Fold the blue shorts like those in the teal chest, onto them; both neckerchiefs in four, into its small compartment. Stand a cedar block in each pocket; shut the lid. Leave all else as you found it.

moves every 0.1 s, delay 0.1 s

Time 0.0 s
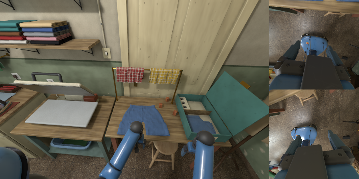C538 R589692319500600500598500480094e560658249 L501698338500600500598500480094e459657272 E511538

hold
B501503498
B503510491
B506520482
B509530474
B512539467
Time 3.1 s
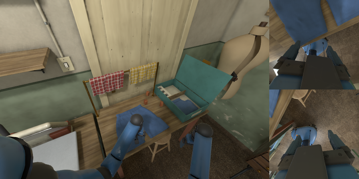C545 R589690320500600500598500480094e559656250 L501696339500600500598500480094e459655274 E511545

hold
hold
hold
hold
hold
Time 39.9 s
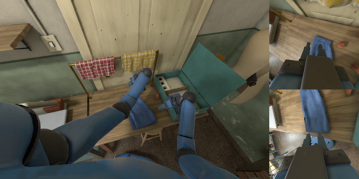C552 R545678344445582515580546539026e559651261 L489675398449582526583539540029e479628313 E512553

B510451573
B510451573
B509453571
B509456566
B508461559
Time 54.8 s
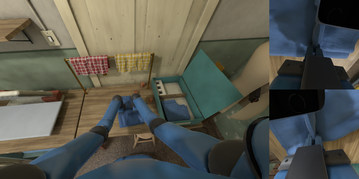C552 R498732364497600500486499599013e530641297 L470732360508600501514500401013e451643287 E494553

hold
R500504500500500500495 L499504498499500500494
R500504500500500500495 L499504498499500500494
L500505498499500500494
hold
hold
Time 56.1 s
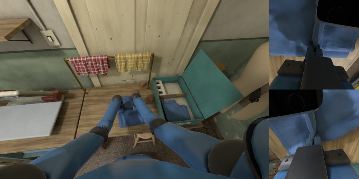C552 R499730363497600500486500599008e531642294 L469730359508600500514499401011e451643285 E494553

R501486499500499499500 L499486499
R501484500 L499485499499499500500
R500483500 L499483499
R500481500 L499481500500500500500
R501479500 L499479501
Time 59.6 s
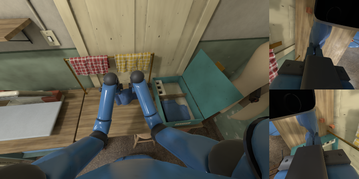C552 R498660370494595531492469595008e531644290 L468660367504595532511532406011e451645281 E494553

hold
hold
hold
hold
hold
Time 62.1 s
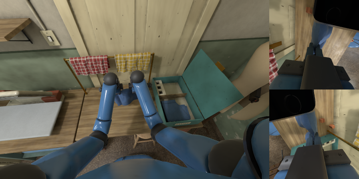C552 R498660370494595531492469595008e531644290 L469660367504595532511531406011e451645281 E494553

hold
hold
hold
hold
hold
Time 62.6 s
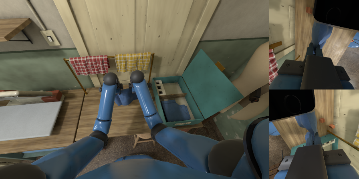C552 R498660370494595531492469595008e531644290 L469660367504595532511531406011e451645281 E494553

hold
hold
hold
hold
B500496500
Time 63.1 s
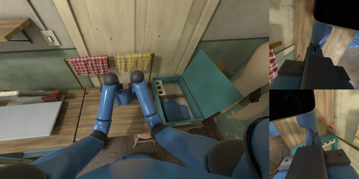C552 R498660370494595531492469595008e531644290 L469660367504595532511531406011e451645281 E494553

B500488500
B500480500
B500472500
B500466500
B500460500
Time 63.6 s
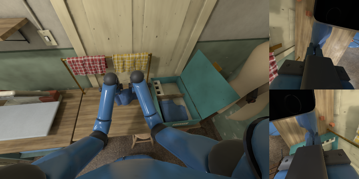C552 R498660370495595531492469595008e534644290 L469660367505595532511531406011e455645282 E494553

B500455500
B500450500
B500446500
B500443500
B500441500
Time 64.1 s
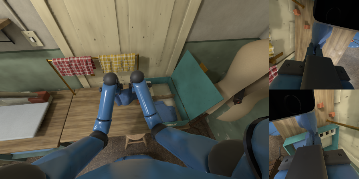C552 R498660370494595531492469595008e535644290 L469660367504595532511531406011e456645282 E494553

B500439500
B500439500
B500440500
B500441500
B500444500
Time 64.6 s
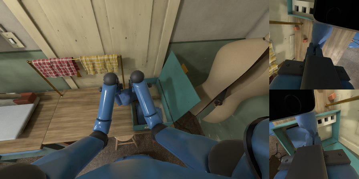C552 R498660370494595531492469595008e534644290 L468660367504595532511531406011e454645282 E494553

B500447500
B500452500
B500456500
B500462500
B500468500
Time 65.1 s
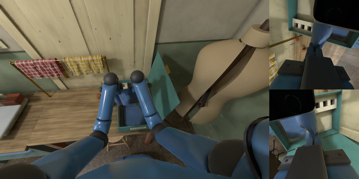C552 R497660370494595531492469595008e532644290 L468660367504595532511531406011e453645281 E494553

B500476500
B500482500
B500490500
hold
hold
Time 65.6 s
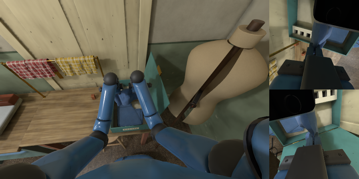C552 R497660370494595531492469595008e530644290 L468660367504595532511531406011e450645281 E494553

hold
hold
hold
hold
hold
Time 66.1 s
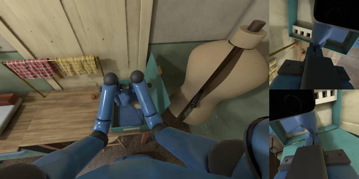C552 R498660370494595531492469595008e531644290 L469660367504595532511531406011e452645281 E494553

hold
hold
hold
hold
hold
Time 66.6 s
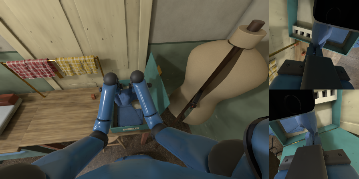C552 R498660370494595531492469595008e531644290 L469660367504595532511531406011e452645281 E494553

hold
hold
hold
R499500507501500500500 L499500507501500500500
R499500515502500500500 L499500515502500500500
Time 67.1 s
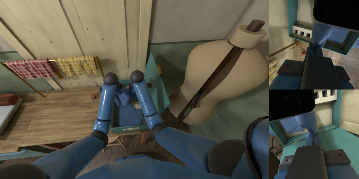C552 R498660371494595531492469595008e531644291 L469660368504595532511532406011e451645282 E494553

R499500524503500500500 L499500524503500500500
R498501530505500501500 L498501531504499500500
R498502532505500501500 L498502532505499501500
R498502531505500501500 L498502531505500501500
R498502529505500500500 L497502530505500500500
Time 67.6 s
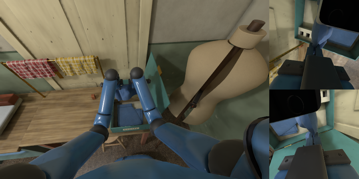C552 R497661385493593537492463593008e530640298 L468661382503592538512537408011e452640290 E494553

R497504529505500500500 L497504529504500500500
R496506530505500501500 L497507530504500501500
R497509531504500501500 L497509531504499501500
R497512530504500501500 L497511529504499500500
R497513526504500501500 L497513526504500500500
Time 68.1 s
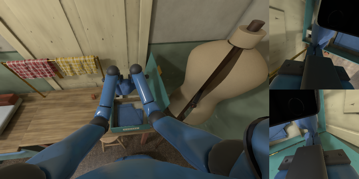C552 R495665402493590543493456590008e528633306 L466665399503590544512544411011e452634298 E494553

R498514517504500500500 L498514518503500500500
R499514508503500500500 L499514508503500500500
R499515500 L499514499
R500515495502501500500 L500516494502500501500
R501516491 L501517492
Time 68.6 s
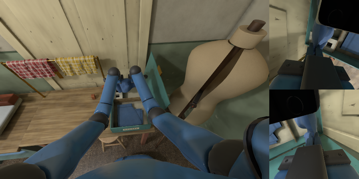C552 R495674409493588547493452588008e528633306 L466674406503587548512548413011e452634298 E494553

R502518490 L502518490501500500500
R501518489501500501500 L501517489
R501517488 L501518488501500500500
R501517488501500500500 L501516488
R501516488 L501516487
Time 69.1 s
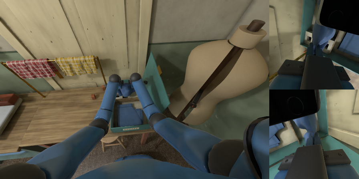C552 R495684403492587549494450587008e530639299 L466684400502587550512550414011e451639291 E494553

R501515487 L501516487
R502515487 L501516487
R502515486 L501515486
R501514485 L502513486
R501510485 L502511485
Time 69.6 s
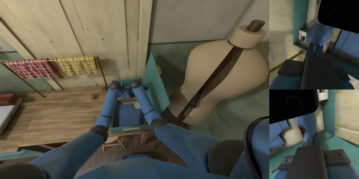C552 R496692396493587549494450586008e532643292 L467692393502587550512550414011e451644284 E494553

R502508485 L501509484
R502507484 L501507484
R502507484499500500500 L501507484499500500500
R502506483 L502506483
R502506483 L502505483499500500500
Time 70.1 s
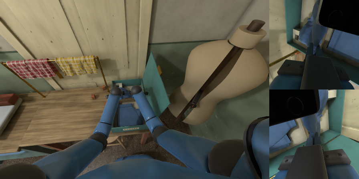C552 R497697387492587549494451587008e534647285 L468697384502587550512549414011e450648276 E494553

R502505483 L502505482
R502503483499500500500 L502503483
R501501485 L501502485499500500500
R501500489 L500501489
R501500494 L500500495
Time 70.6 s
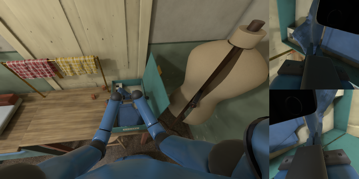C552 R497699379492587548494452587008e537650278 L468699376502587548512548413011e449651269 E494553

hold
hold
hold
hold
L500499499
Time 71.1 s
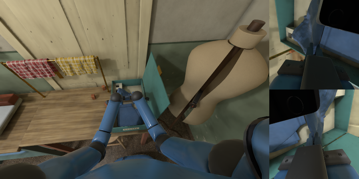C552 R498699378493588548494452587008e537650277 L468699375502588548512548413011e449651269 E494553

hold
hold
hold
R500501497 L500501496
R500503492 L500503492
R500505487499500499500 L501505488499500500500
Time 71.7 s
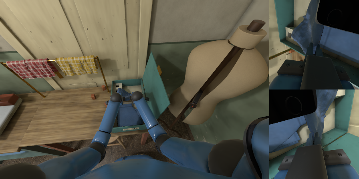C552 R498700376493588548494452587008e537651276 L469700373502588548512548413011e449651267 E494553

R501507484 L501506485
R501507483499499500500 L501507483499500500500
R501507483498499500500 L501508483
R501508484 L501508483499500499500
R501509484499500500500 L501508484498500499500
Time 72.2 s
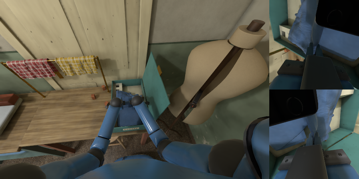C552 R498704368493589545492454589008e540653270 L469704365503588547512546412011e448653260 E494553

R501509483499500500500 L501508484
R501508483498500500500 L501508484499500500500
R502508483497500500500 L501509483498500500500
R502509483497500499500 L502509483496500500500
R502510483496500499500 L502510483495500500500
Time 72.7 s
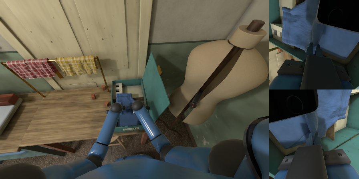C552 R499709358494591542492458590008e542654264 L470709356503590543512542410011e446654254 E494553

R502509484496500500500 L502509483496501499500
R502510484496500500500 L502509483496501499500
R502510483495500499500 L501510483495500500500
R502509483495500499500 L501509484496500500500
R501508484495500500500 L502509484496500499500
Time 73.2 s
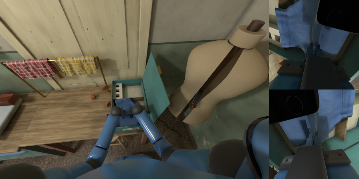C552 R500715349494594534492466594008e544655261 L471714347504593535512535407011e445655249 E494553

R501508485494500500500 L502509484494501499500
R502508486493500499500 L501508485492501499500
R502508486492499499500 L501507487492501499500
R501507486492499499500 L501507487492501500500
R501507486492500499500 L501507486492500500500
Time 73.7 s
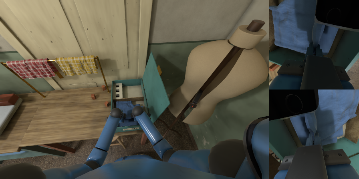C552 R501719341495598521491478597008e544655260 L471719338506597523511522403011e445655249 E494553

R501506487492500499500 L501506487492500499500
R502505490493500500500 L501505490494501499500
R502504493495500500500 L501504492495501499500
R501502495 L501502496497500500500
L500501498
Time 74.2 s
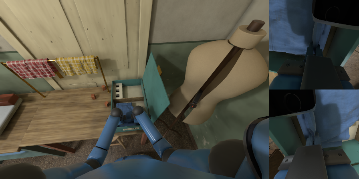C552 R501721337496599512491488599008e544655261 L472721334507599513511512401011e446655250 E494553

R500500499
hold
R500500500500500500530 L500500500500500500527
hold
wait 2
R500500499
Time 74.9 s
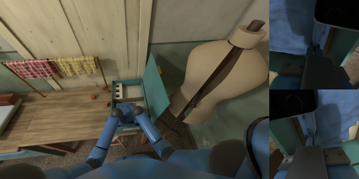C552 R501722337496599512491488599020e544655261 L472722334507599513511512401021e445655250 E494553

hold
hold
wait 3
R500500501
hold
hold
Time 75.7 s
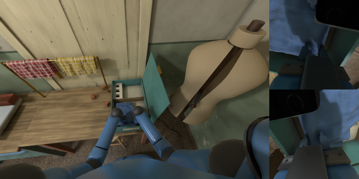C552 R501722337496599512491488599038e544655261 L472722334507599513511512401038e445655250 E494553

hold
R500497499499500499500 L500498499
R500494497498500499500 L500495497499500500500
R499491495497500500500 L500491496498500500500
R500489494497500500500 L500489495497501500500
R501488494 L500488493
